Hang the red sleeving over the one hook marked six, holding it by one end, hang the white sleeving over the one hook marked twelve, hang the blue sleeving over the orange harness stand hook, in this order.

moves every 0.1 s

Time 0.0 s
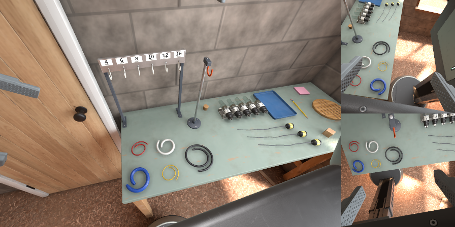C548 R543523358500600500595500530110e544467295 L446544284575563518521504402110e349541250 E483549

hold
B498500496
B494500484
B488500467
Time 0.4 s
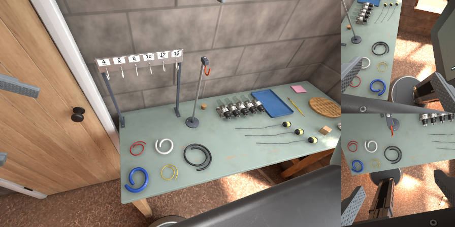C548 R543523358500600500595500530110e545467294 L446544284575563518521504402110e349541249 E483549

R504499498 L503499499 B482501451
B477501439
R506499497 B474502431
B472502427
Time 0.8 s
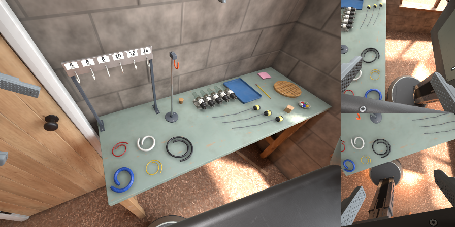C548 R543523358500600500595500530110e544467294 L446543284575563518521504402110e349541250 E483549

L500500499 B471502426
R498500499 B473502430
B476501437
B480501449
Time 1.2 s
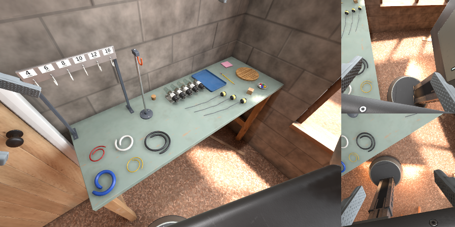C548 R543523358500600500595500530110e544467295 L446543284575563518521504402110e349541251 E483549

R498500502 B485501463
L498501500 B492500479
R496500502 L497501501
L496501501
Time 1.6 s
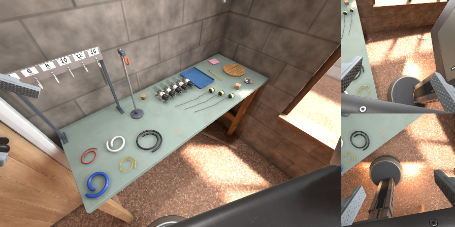C548 R543523358500600500595500530110e544467295 L446544284575563518521504402110e348541250 E483549

hold
hold
hold
hold
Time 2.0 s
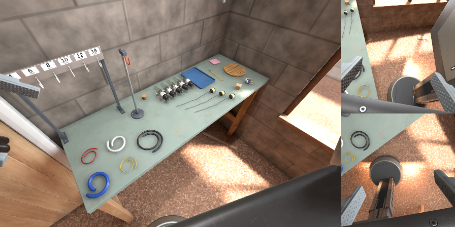C548 R543523358500600500595500530110e545467294 L446544284575563518521504402110e349541250 E483549

E509498
E533493
E566485
E596478
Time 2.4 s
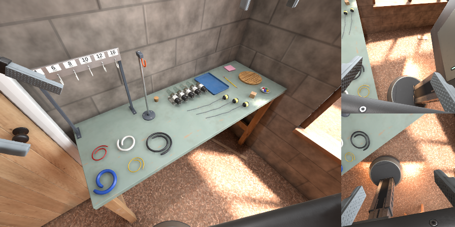C547 R555523353500600500598500520110e550468290 L452544289577563511511504401110e351542265 E489548

E612474
E606475
E580481
hold
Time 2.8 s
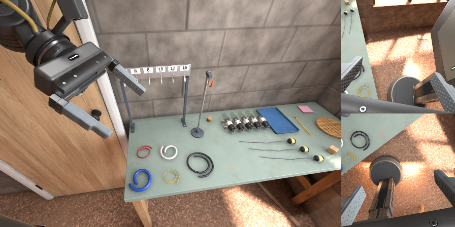C541 R601525318500600500597500477110e570470262 L480546303574563478468504405110e379544323 E513542

hold
hold
hold
hold
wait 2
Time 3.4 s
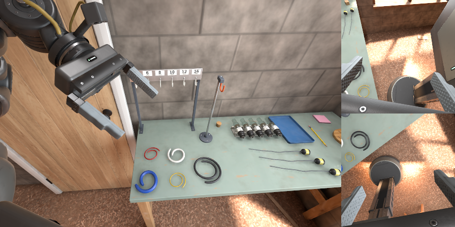C540 R608526310500600500595500470110e573470257 L486546304572563472461504408110e386544331 E518541

L503502502498498501500
L507505505495496503500
L512508509490493505500
L517511513487490506500
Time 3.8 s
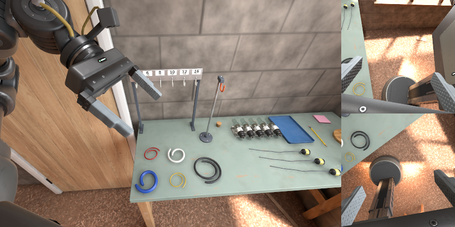C540 R608526310500600500595500470110e573470257 L488548306572564472466496406110e389544333 E518541

L520512515485488506500
L520513516485488507500
L519514515485488507500
L519516515486487508500
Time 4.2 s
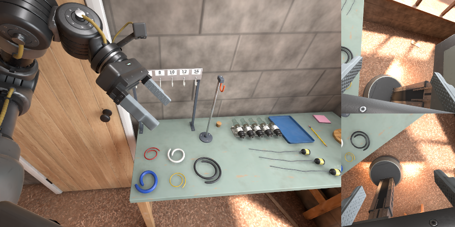C540 R608526310500600500595500470110e573470257 L497554312570564469485471405110e396547337 E518541

L519517515486486508500e516504508
L519518514486487508500e511499505
L518520514487487509500e512500506
L518522515487486509500e516503506
